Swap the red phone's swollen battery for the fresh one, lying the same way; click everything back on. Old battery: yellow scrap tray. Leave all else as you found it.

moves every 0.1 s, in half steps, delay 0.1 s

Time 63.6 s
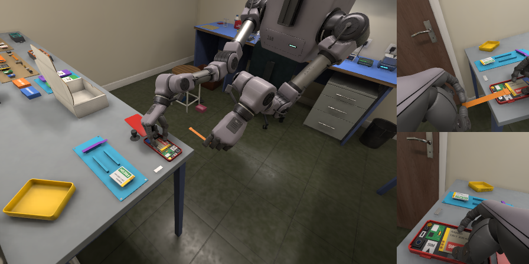C542 R473624373525590463427493432016t514524624i522568626m505544565r488542556l473539553e538578461 L518607355468593519551500586001t516465608i522444610m505454562r488457556l472459551e595604419

R503494501
R500488500
R497482499500500500500t504523493i498477491r500501500l500501499
R497482499504500498500t503514496i499485495m500501499r500501499
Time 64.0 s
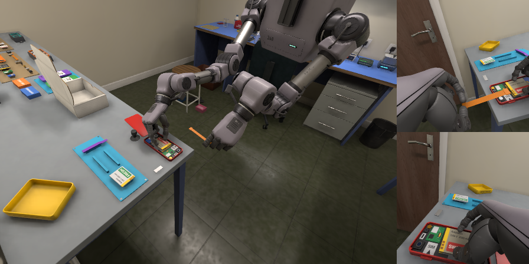C542 R473622373524590462427491433017t513525624i522568626m505545563r488542556l472540551e540580462 L518607356468593519551500586001t516465608i522444610m505454562r488457556l472459551e595604418

R499484498505500496500t503513497i499486496
hold
hold
hold
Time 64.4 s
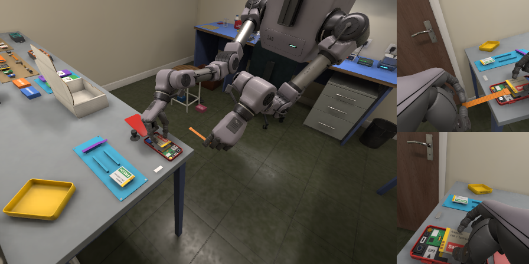C542 R473620373525590464426494433018t514524624i522567626m505546562r488543555l472541550e539578461 L518607356468593519551500586001t516465608i522444610m505454562r488457556l472459551e595604419

hold
R497488499505500496500
R497476497511500491500
R496470495513500490500t503515496i499485495r500500501
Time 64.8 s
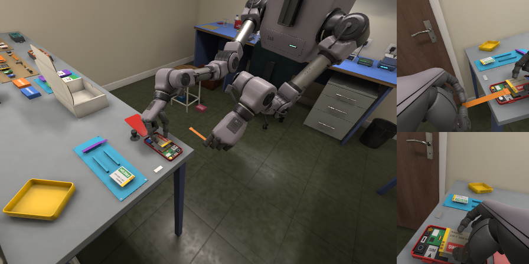C542 R473619373527590466426497433018t514524624i522567626m505546562r488543555l472541550e539577460 L519607356468593519551500586001t516465608i522444610m505454562r488457556l472459551e595604419

R497476497511500491500t502514497i499486496 Lt502494496i500504498
hold
R500496500
hold
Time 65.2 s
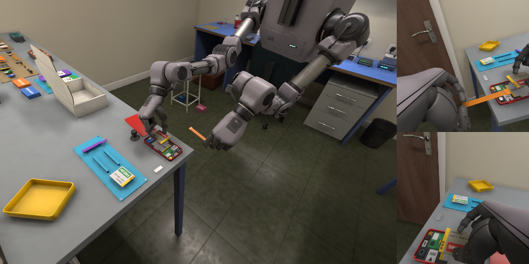C542 R473615373532591472426505433018t514524624i522567626m505546562r488543556l472541550e535570458 L518607356468593519551500586000t516464607i522443611m505454562r488457556l472459551e595604419

hold
Lt501496499i500506496
B503497502
B508492506
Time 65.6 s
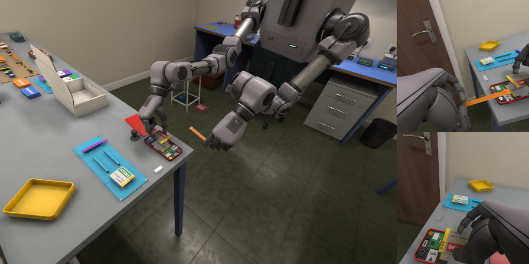C542 R473615373532591472426505433018t513524624i522567626m505546562r488543556l472541550e535570458 L518607356468593519551500586000t516464607i522443611m505454562r488457556l472459551e595604419

B515487510
B521481513
B527476517
B533471521
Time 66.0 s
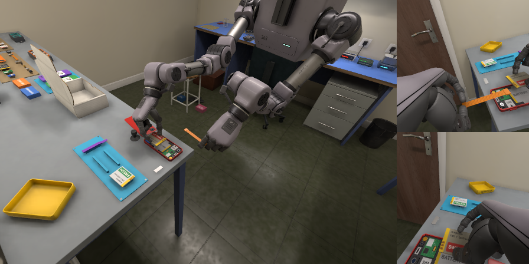C542 R467615369533591473428505430018t513524624i522567626m505546562r488543556l472541550e528570457 L513607354467593518548500587001t516464608i522443610m505454562r488457556l472459551e589604419

B538466524
B543462527
B546460529
B549457532
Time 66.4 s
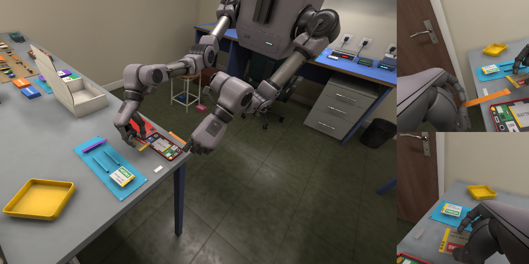C542 R454615361535591476434505425018t513524624i522567626m505546562r488543556l472541550e509570453 L501607349466593515542500591001t516464608i522443610m505454562r488457556l472459551e573604419

B551456533
B553455534
B554454534
B555452535
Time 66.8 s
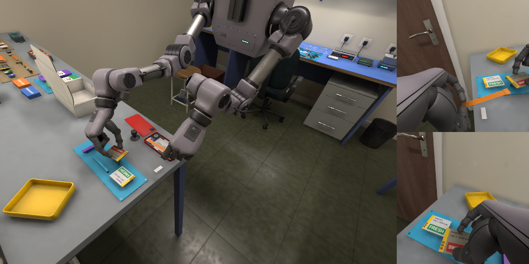C542 R438615348537591479442505419018t513524624i522567626m505546562r488543556l472541550e484570445 L486607341465593512533500595001t516464608i522443610m505454562r488457556l472459551e550604418

B554453534
B552455533
B551456533
B549458532
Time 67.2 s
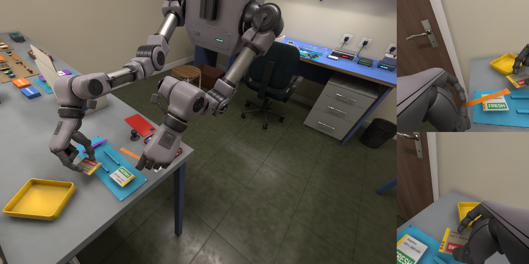C542 R422615333539591483450505414018t513524624i522567626m505546562r488543556l472541550e458570435 L471607331464593508523500597001t516464608i522443610m505454562r488457556l472459551e527604414

B545461528
B540464525
B536468524
B531472521
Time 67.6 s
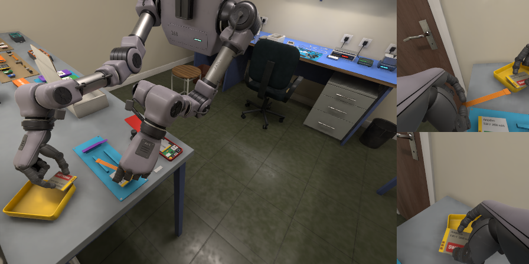C542 R410615320540591486457505410018t513524624i522567626m505546562r488543556l472541550e437570423 L459607321463593505515500599001t516464608i522443610m505454562r488457556l472459551e507604409

B525478516
B520482512
B514488509
B507494505
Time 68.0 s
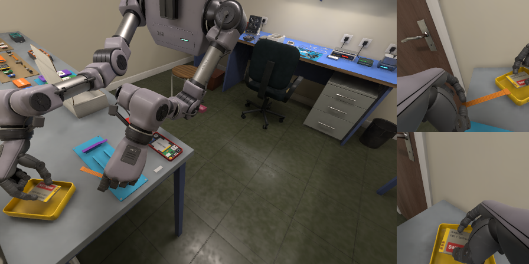C542 R404614312541591488462505408018t513524624i522567626m505546562r488543556l472541550e425570416 L453607316463593503510500599001t516464608i522443610m505454562r488457556l472459551e496604405

hold
hold
hold
hold
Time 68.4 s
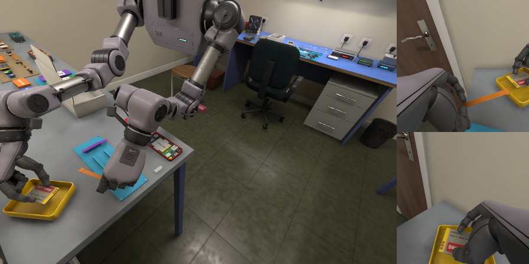C542 R405615311541591489462505408018t513524624i522567626m505546562r488543556l472541550e424570415 L453607315463593503510500600001t516464608i522443610m505454562r488457556l472459551e495604405

hold
hold
hold
R501516502
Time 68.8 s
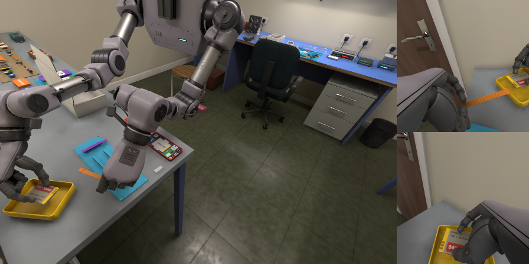C542 R404615311541591488462505408018t513524624i522567626m505546562r488543556l472541550e424570415 L453607315463593503510500600001t516464608i522443610m505454562r488457556l472459551e495604405

R501532502
R499540503
R498536501
R500526500
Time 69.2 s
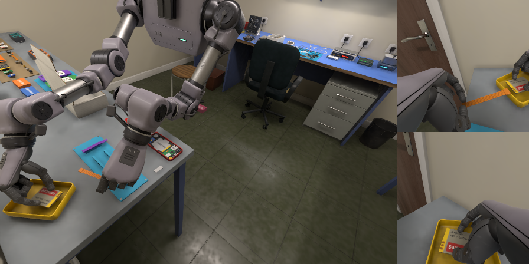C542 R404621312541591489462505408018t513524624i522567626m505546562r488543556l472541550e423570415 L453607315463593503510500600001t516464608i522443610m505454562r488457556l472459551e495604405

R500518500
R500510500
hold
hold
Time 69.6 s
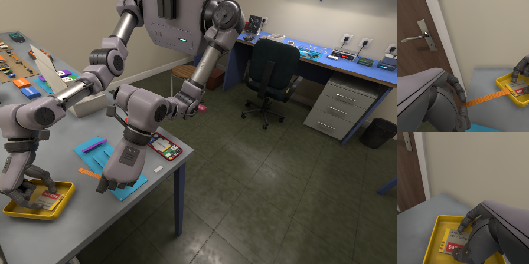C542 R404624312541591488462505408018t514524624i522567626m505546562r488543556l472541550e423570415 L453607315463593503510500600001t516464608i522443610m505454562r488457556l472459551e495604405

Rt502514497i499487496m500499501
Rt502510498i499491497m500499503r500499502l500499502
Rt502503499i500498499m500498507r500497506l500499504
Rt501499500i500503500m500499506r500498506l501498507
Rt501498500i500504500m500499508r500497507l500499506
Ri500504500m500500506r500499505
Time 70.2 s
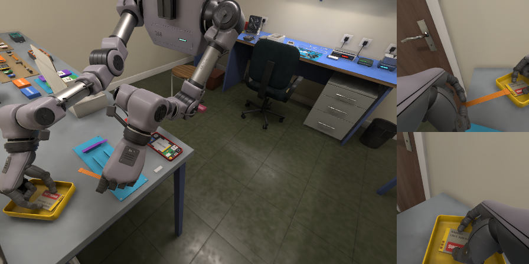C542 R404624312541591489462505408017t515524624i522568626m505543568r489541561l473539554e422570415 L453607315463593503510500600001t516464608i522443610m505454562r488457556l472459551e495604405

Rt500498500i500502500l500499503
Rt500499500
R502498499
R502484499
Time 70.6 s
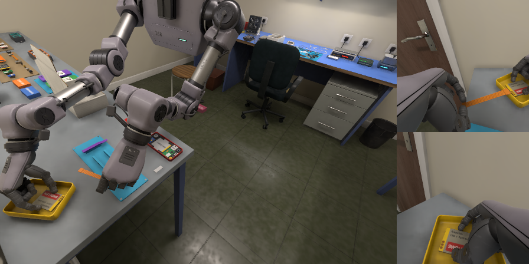C542 R404624312541591488462505408021t515522624i523571626m505543574r489540566l473538560e422570415 L453607315463593503510500600001t516464608i522443610m505454562r488457556l472459551e495604405

R500466500
R500458500
R500460500
R500476500
